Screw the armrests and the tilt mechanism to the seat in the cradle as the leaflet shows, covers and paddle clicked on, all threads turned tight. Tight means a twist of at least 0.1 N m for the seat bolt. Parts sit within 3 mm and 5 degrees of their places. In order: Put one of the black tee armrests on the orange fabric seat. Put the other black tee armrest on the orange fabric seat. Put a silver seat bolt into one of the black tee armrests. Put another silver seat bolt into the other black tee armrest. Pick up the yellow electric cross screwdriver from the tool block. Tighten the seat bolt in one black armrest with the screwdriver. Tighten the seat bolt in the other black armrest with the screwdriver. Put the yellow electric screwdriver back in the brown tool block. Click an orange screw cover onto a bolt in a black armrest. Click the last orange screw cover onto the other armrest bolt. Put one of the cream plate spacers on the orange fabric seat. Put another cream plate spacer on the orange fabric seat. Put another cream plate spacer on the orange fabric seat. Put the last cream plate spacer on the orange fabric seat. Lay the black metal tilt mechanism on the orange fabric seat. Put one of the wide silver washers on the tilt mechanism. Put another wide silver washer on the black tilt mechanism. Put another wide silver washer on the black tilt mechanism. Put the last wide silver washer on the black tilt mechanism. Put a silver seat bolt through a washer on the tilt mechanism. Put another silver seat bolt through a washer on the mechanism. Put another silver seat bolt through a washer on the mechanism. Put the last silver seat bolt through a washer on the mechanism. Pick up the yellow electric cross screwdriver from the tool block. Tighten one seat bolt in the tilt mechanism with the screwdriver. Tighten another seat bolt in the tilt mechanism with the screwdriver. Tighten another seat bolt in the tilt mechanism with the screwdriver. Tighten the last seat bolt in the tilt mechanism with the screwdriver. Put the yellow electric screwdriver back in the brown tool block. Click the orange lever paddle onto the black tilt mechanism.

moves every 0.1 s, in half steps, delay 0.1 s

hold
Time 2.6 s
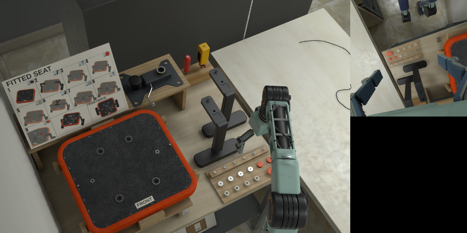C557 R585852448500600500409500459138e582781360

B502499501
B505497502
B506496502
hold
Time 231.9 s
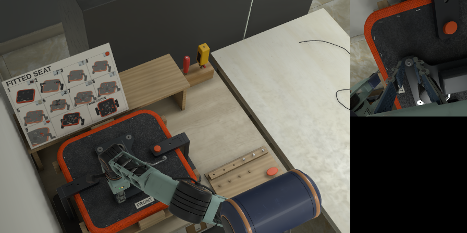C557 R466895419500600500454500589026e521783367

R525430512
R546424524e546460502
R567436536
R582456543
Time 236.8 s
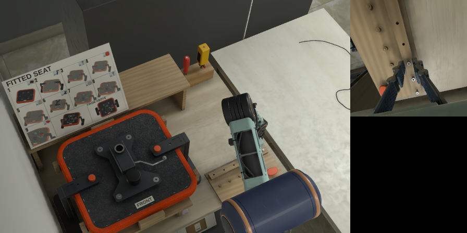C557 R592950486500600500454500589018e562805452

hold
hold
hold
hold
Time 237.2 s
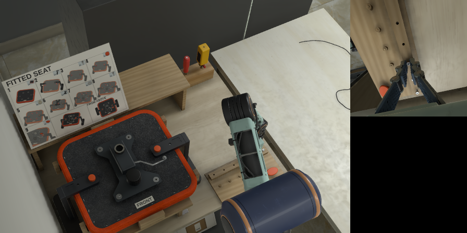C557 R592950486500600500454500589010e562805452

R500484500
R500468500
R498450499
R494436499
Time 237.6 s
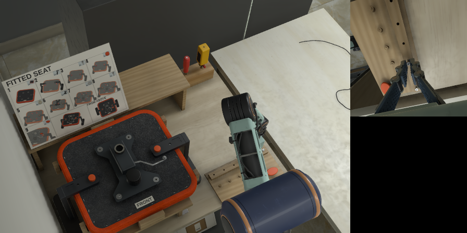C557 R592945486500600500454500589009e562802450

R485416499
R475402497
R461400495
R450404494
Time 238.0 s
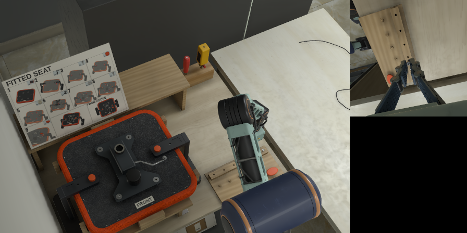C557 R587926485500600501454499589009e557791440

R441410494e459458432
R432416494
R424422493
R417428492
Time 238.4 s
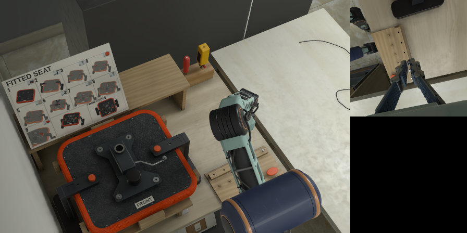C557 R574906484500600500454500589009e549780425

R411434491
R408440490
R403444490
R403448490
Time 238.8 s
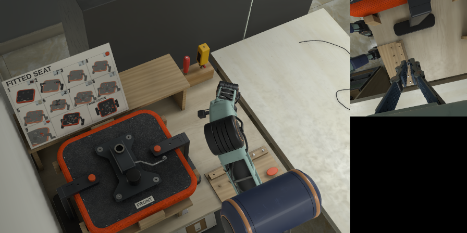C557 R555892481500600500454500589009e545774411

R401454489
R400458488e474504466
R395462488
R395466488
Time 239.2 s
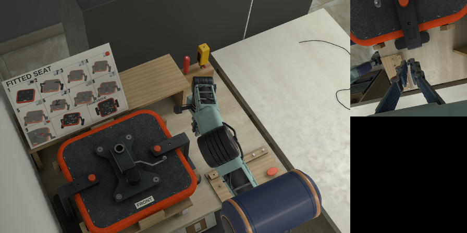C557 R533882478500600500454500589009e540773402

R397470489
R393474487
R393478487
R391480487
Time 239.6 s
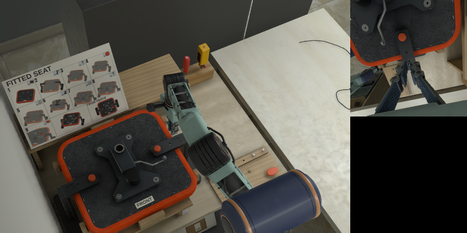C557 R510875476500600499454501589009e534776397

R393484487
R393488487e456536499
R393492487
R389496487
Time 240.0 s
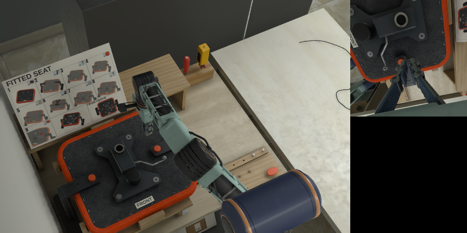C557 R486872473501600499454501589009e525782397

R392502489
R393510487
R393520487
R400528488
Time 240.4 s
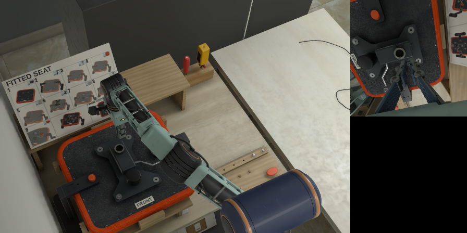C557 R462873469501600499454501589009e516794400

R417542492
R441552494
R468548498
R487538500
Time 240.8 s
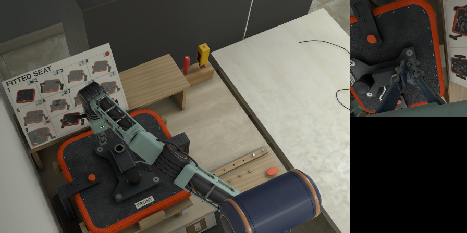C557 R446882467501600499454501589010e509809407

R497518501
hold
hold
hold
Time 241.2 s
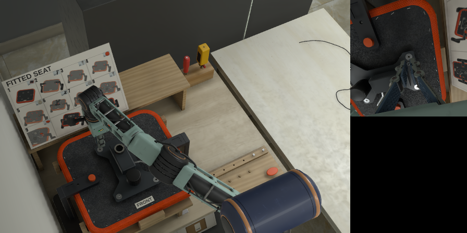C557 R445886467500600500454500589009e508811407

R500502500
R500506500
R498510499
R496510500
R496510500
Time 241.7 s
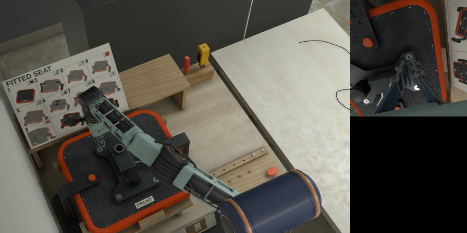C557 R445887467500600500454500589009e508811407

R497510501
R498510499500498500500
R498512499
R500512500
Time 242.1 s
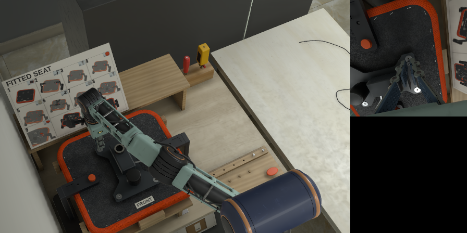C557 R444889467500600500453500588009e507813407

R500512500
R500512500
R500512500
R500510500
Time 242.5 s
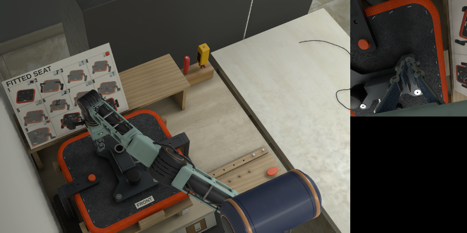C557 R444892467500600500453500588009e507813407

R500510500
R500510500
R500512500
R500508500
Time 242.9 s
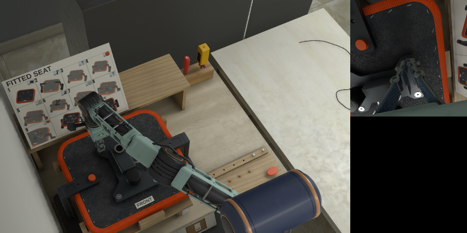C557 R444894467500600500453500588009e507814407

hold
hold
R503502499500500500516
hold
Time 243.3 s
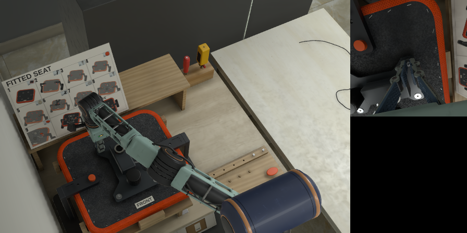C557 R444895467500600500453500588009e507814407

hold
hold
hold
hold
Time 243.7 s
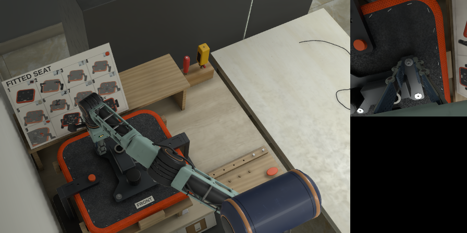C557 R444895467500600500453500588026e507814407

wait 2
R502474501
R508448502
R531428506e513460486
R556426509e521442479
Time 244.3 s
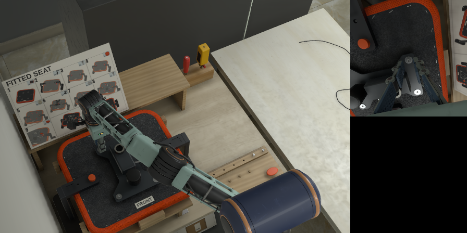C557 R445889467500600500453500588026e508812407

R577436510
R595454514
R603474515
R605486516
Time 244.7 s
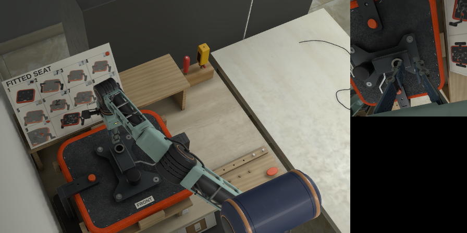C557 R461876470499600500453500588026e514797401

R607496517499502497500
R607502517
R607508517e530466492
R608512515501500498500
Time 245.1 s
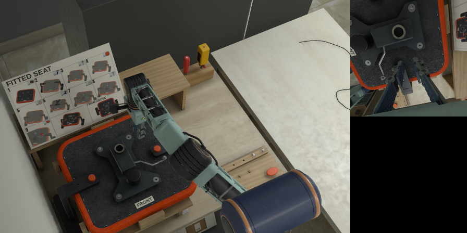C557 R484875474499600499454500589026e523785398

R604516514
R605518516
R602522517
R603526515
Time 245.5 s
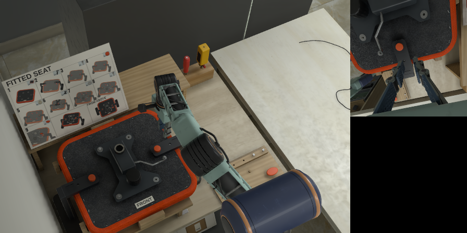C557 R508878477499600500453500588026e531778399

R601528515
R601530515
R601534515e519498526
R601536515e516504532
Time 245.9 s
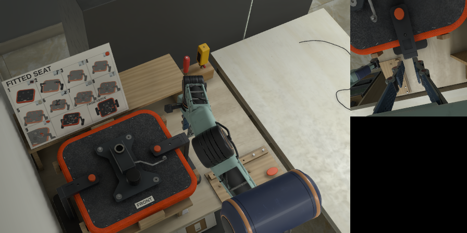C557 R530885481499600500453500588026e538775404

R600538514
R600542514
R597544515
R595546514
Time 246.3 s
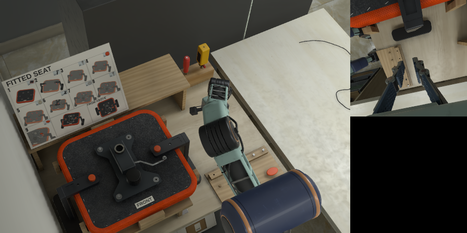C557 R553893484500600499453500588026e542776412

R596550512
R593554513
R591558514
R587560512
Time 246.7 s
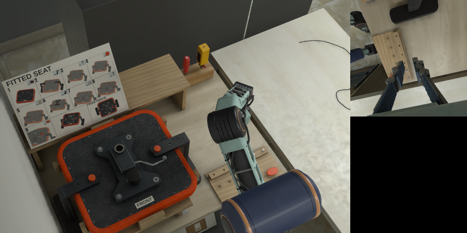C557 R573905487500600499453500588026e549780424

R583564511e533540562
R579570511
R568580510
R560584508
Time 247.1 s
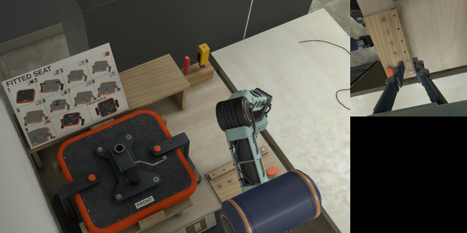C557 R592919490500600499453501588026e557789439

R544582505
R528576502
R513556501
R504538500
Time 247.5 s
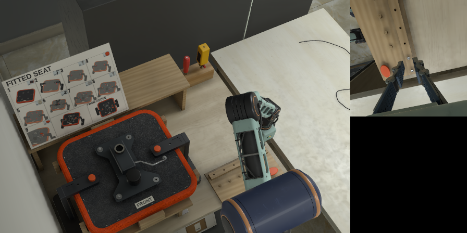C557 R602937491500600499454501589026e565800450

R500518500
hold
R500500500
hold
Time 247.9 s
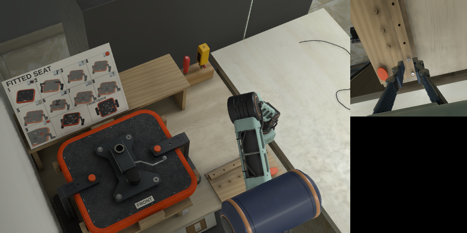C557 R603942491500600500453500589026e567803452

R500502500
R500516500
R500530500
R500532500
R500526500
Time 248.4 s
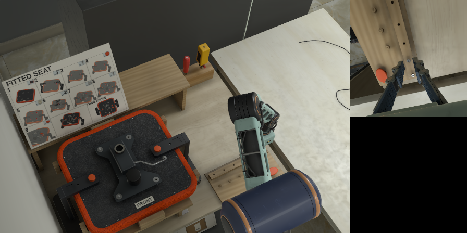C557 R602946492500600500453500588026e567806454

R500518500
R499510502
hold
hold
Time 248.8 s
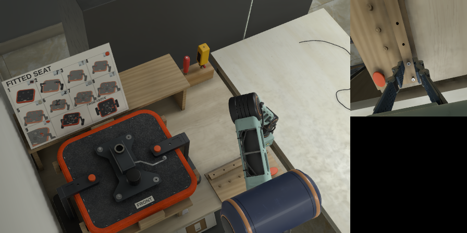C557 R603950492500600500453500589026e568808455

hold
R500500500500500500474
hold
hold
hold
